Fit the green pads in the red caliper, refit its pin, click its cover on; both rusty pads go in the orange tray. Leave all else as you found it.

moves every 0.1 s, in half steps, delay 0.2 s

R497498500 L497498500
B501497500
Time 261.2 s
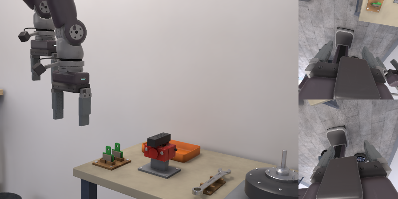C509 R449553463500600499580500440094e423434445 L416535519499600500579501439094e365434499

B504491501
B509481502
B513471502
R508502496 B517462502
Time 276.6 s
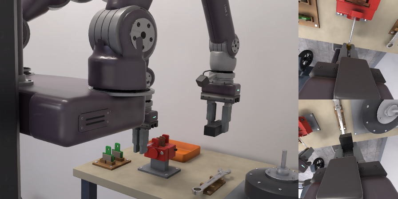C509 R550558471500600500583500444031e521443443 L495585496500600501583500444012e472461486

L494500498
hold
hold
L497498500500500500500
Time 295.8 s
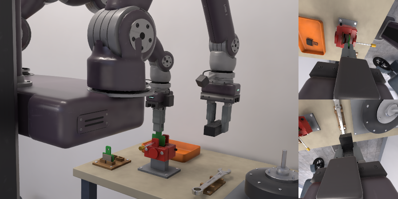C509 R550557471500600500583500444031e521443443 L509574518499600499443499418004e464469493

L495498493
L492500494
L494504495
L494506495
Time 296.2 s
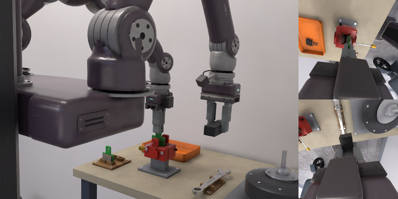C509 R550558471500600500583500444031e521443443 L509575518500600500443500418004e464469493

L494504495
L494504495
hold
hold
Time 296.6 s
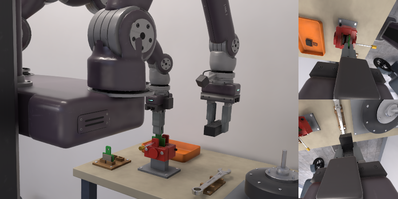C509 R550558471500600500583500444031e521443443 L509575518500600500443500418004e464469493

L494508498
L497516500
L497524500
L497526500
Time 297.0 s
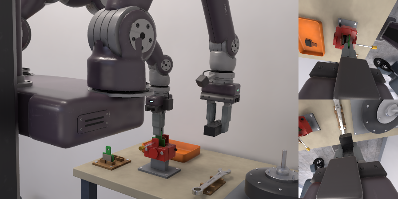C509 R550557471500600500583500444031e521443443 L509577518500600500443500418004e465470493

L497522500
L497516500
L497508500
hold
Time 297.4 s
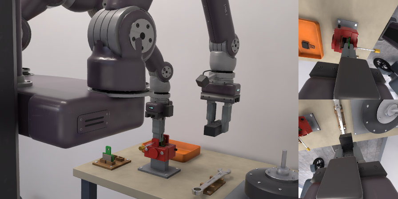C509 R550557471500600500583500444031e521443443 L509582518499600499443499418004e466474494

hold
hold
L497502500500500500510
L497502500500500500506
hold
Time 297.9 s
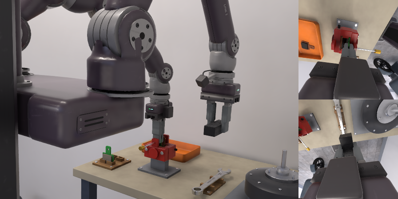C509 R550557471500600500583500444031e521443443 L509583518500600499443499418004e466475494

L495498496
L497490497
L498482499
L500472503
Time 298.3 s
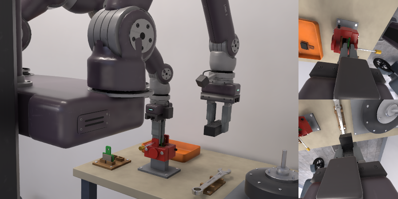C509 R550557471500600500583500444031e521443443 L509583518499600499443499418009e466476494

L504462508503500500500
L509470515
L515490520500498500500
L515512520
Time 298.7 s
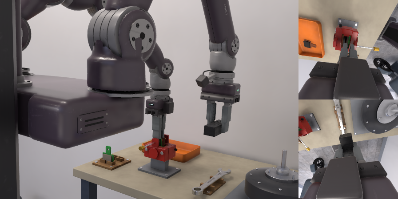C509 R550557471500600500583500444031e521443443 L509578519499600500443500418009e465472494

L507526511500500500500
L500526503
L496522499
L496514499
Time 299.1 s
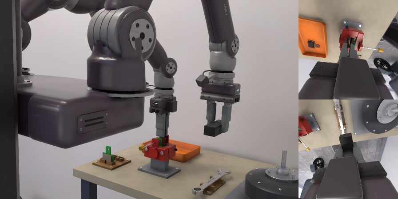C509 R550558471500600500583500444031e521443443 L513579522499600500443499418009e467476496

hold
hold
hold
L498498499
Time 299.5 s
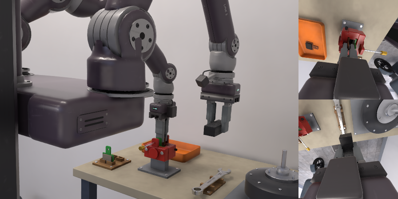C509 R550557471500600500583500444031e521443443 L512583522499600500443499418009e468478496

L498498499500500500490
hold
hold
hold
L497492497
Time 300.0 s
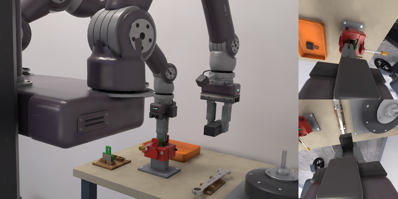C509 R550557471500600500583500444031e521443443 L513583522499600500443500418004e468478496

L497478497
L497460497
L497440497
L497426497
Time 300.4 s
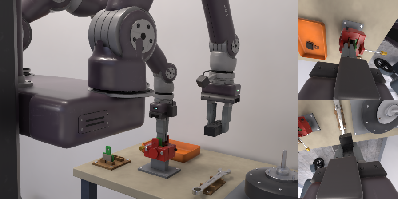C509 R550558471500600500583500444031e521443443 L513582522499600500443500418004e468478496

L497404497
L499404504
L499424514500500500500
Re500502500 L512454540505504494500e499480517
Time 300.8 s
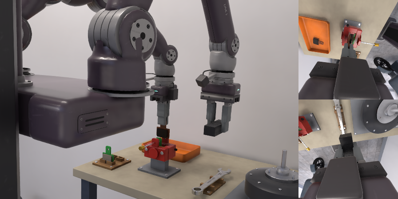C509 R550557471500600500583500444031e521443443 L513565522500600501443501418004e465468494

L525484571511510483500e503502531
L533518593520514475500e501526537
L537544604530518465500e497538533
L536562598537520463500
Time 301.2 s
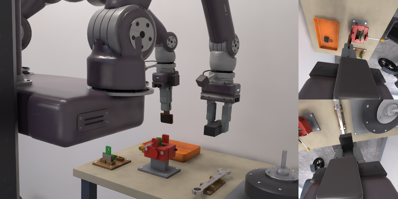C509 R550558471500600500583500444031e521443443 L517558534508600505440509421004e463463497

L533576590540518466500
L529580579535516472500
L523578567530512478500
L514570552523508485500
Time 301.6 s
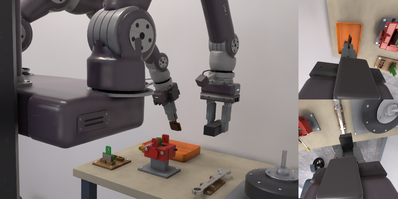C509 R550557471500600500583500444031e521443443 L525573554533591526436542436004e463474504

L508560532515504491500
L503554518
L501552508
L499548502501500498500
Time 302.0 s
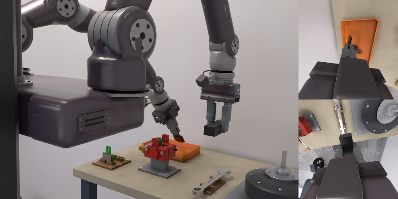C509 R550557471500600500583500444031e521443443 L528588564542583536437555446004e464491509

L497534500
L498518499
L497506497
hold
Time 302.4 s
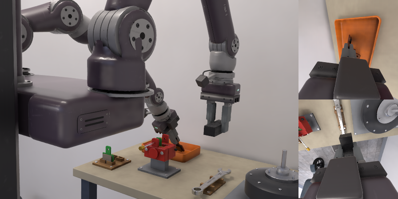C509 R550557471500600500583500444031e521443443 L529597565542583537437556446004e465501510

hold
L498498499
L497488497
hold
L497492497
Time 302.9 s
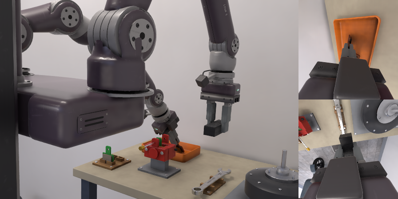C509 R550557471500600500583500444031e521443443 L529597565542583537437556446004e465502510

hold
hold
L500508500500500500516
hold
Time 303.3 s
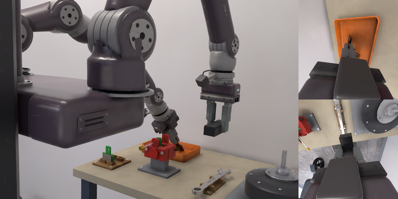C509 R550557471500600500583500444031e521443443 L528596564542583537437556446004e465500510

hold
hold
L497496497
L494490495
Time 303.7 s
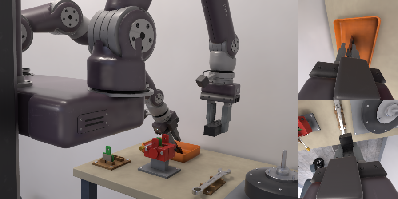C509 R550557471500600500583500444031e521443443 L529597565542583537437556446020e465502510

L489480491
L481460485498498499500
L472438477497496500500
L464416471491492505500
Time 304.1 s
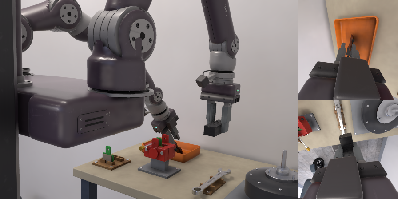C509 R550558471500600500583500444031e521443443 L527594563542583537437556446020e464499510

L452412464483490512500
L428432452477488520500
L404458444473486524500
L388490438472486526500
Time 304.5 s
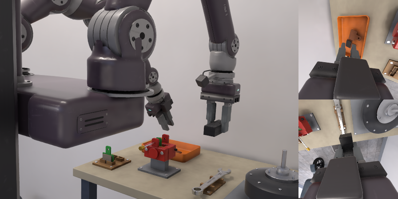C509 R550557471500600500583500444031e521444443 L519578557536588532438548438020e461480507

L382510436472486526500
L381520438473488527500
L381520438474488526500
L385518439477488522500
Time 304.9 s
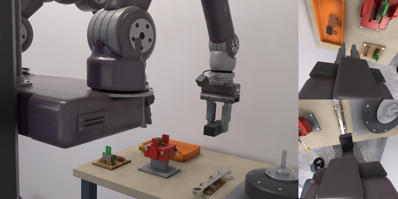C509 R550557471500600500583500444031e521444443 L496576544517597517439524424020e454466505

L393518442481490518500
L411524451486494514500
L438528466492498509500
L465528482496498505500
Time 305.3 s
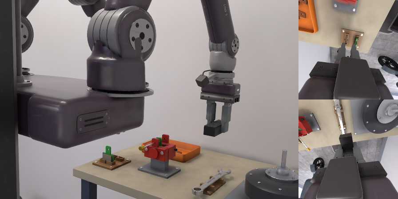C509 R550557471500600500583500444031e521444443 L473580532503600503443504418020e448462505

L483522492
L495510496
L498502499
hold
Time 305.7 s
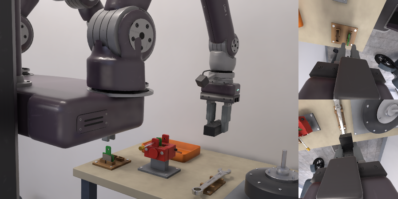C509 R550557471500600500583500444031e521444443 L466586529500600500444500417020e447464506

hold
hold
L498508499499502502500
L497518500
L499530502
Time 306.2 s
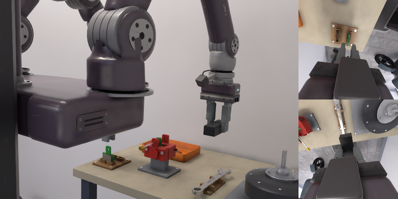C509 R550557471500600500583500444031e521444443 L466586529500600500444500417020e447465506

L499536502
L497530500
L497518500
L498508499
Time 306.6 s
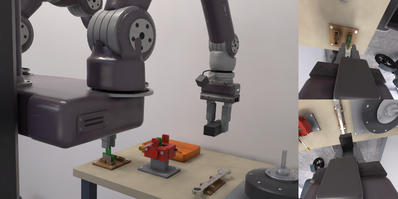C509 R550557471500600500583500444031e521444443 L466593529499600499443499418020e449470508

hold
hold
L498498499500500500480
hold
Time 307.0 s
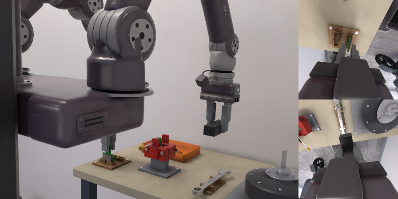C509 R550557471500600500583500444031e521444443 L466595529499600500443499418020e449472509

hold
hold
L498496499
L498486499
L498470499
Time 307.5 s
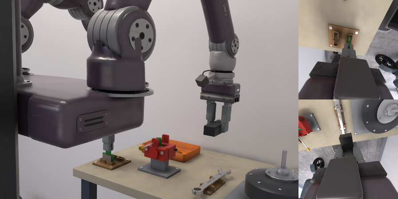C509 R550557471500600500583500444031e521444443 L466595529499600499443499418004e449472509

L498444499
L500422497
L503408497
L512406494
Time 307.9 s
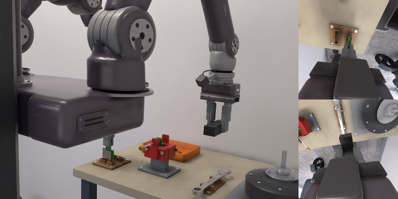C509 R550557471500600500583500444031e521444443 L466589529499600500443499418004e448467507

L542410493
L571422488
L595436484
L607450481498500499500
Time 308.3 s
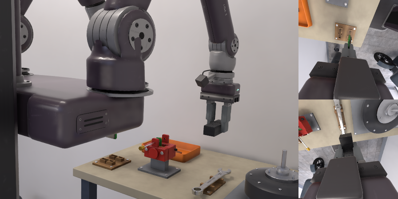C509 R550557471500600500583500444031e521444443 L470570528499600500443499418004e445453501

L615464482
L613480480
L605492481
L589504485
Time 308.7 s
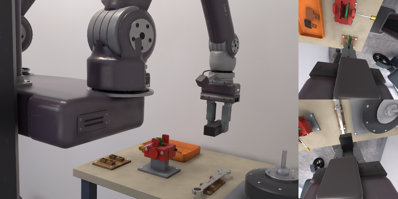C509 R550557471500600500583500444031e521444443 L492559525498600500443499418004e453452496

L560522489
L533538493
L512548497
L501550498
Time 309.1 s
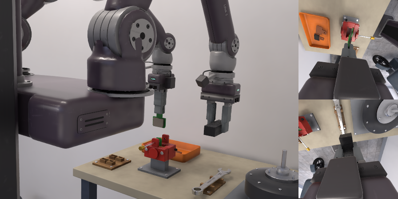C509 R550558471500600500583500444031e521444443 L511560523498600499443498418004e464460494

L498538499
L498526499
L497512497
hold
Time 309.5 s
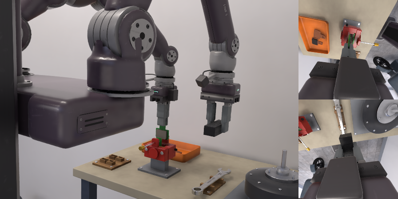C509 R550557471500600500583500444031e521443443 L513570522499600499443499418004e467467496

L497498500
hold
hold
hold
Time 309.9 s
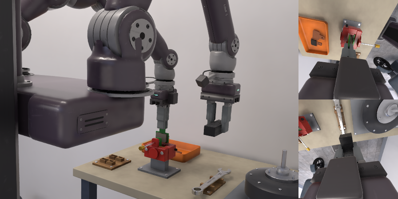C509 R550557471500600500583500444031e521444443 L513572522499600500443499418004e467468496

L497500500
L497504500
L497508500
L497510500
L499506502
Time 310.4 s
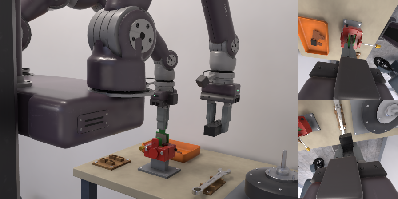C509 R550557471500600500583500444031e521444443 L513573522499600500443499418004e467469496

L500500503
L500500503
L502500504
L500504503
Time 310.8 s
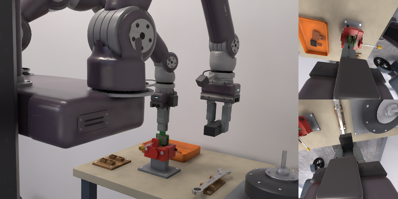C509 R550557471500600500583500444031e521444443 L513574523499600499443499418004e468470497

L500506503
L500504503
hold
hold
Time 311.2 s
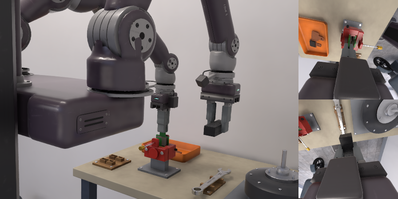C509 R550557471500600500583500444031e521444443 L513575523498600499443498418004e468472497

L499506502
L498516499
L497524497
L497526497501500498500
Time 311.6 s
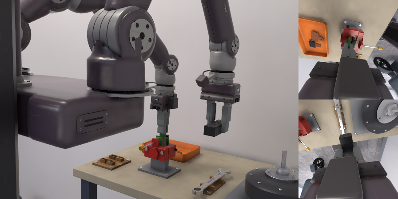C509 R550557471500600500583500444031e521444443 L513577523499600499443498418004e469472497

L497522497
L497516500
hold
L497500500
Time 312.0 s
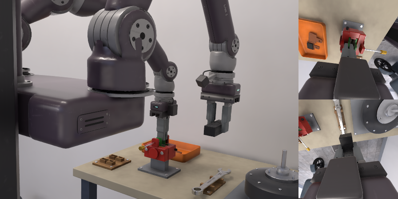C509 R550557471500600500583500444031e521444443 L513582523499600500443499418004e469476497

hold
hold
L497498500
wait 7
L497498500500500500510
L497498500500500500506
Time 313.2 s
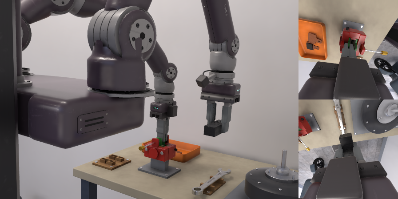C509 R550557471500600500583500444031e521444443 L513583523499600499443499418004e470476498

L499496502
L497486500
L497474497
L495460493500498500500
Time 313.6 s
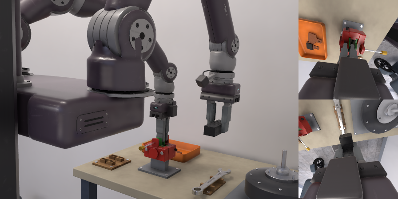C509 R550557471500600500583500444031e521444443 L513582523499600499443499418009e470476498

L488456486500488500500
L477470468500462500500
L466488452500434500500
L463498450500418500500
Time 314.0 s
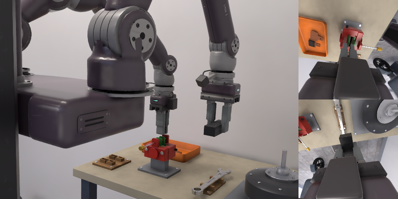C509 R550557471500600500583500444031e521443443 L512575522499600500446499416009e468470496

L466500452500410500500
L468500454498406499500
L468500454498406499500
L466500452498406499500
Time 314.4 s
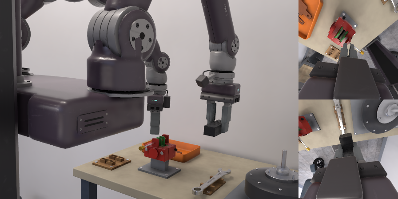C509 R550557471500600500583500444031e521444443 L505574512500600500499500400009e465463491

L465500451498408499500
L466502452500422500500
L470504458500440500500
L480510474498468499500
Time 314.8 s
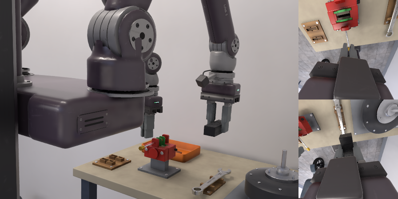C509 R550557471500600500583500444031e521444443 L499574502501600501563500423009e462459485

L489514488497488500500
L495510496
hold
hold
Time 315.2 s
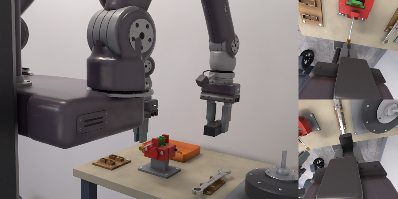C509 R550557471500600500583500444031e521444443 L495576496500600501583500444009e462458483

hold
L497498500501500498516
hold
hold
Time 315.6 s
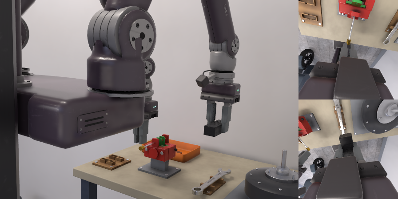C509 R550557471500600500583500444031e521444443 L495577496500600500583500444009e462458483

L498498499
L498500499
L498508499
L498516499
L498526499
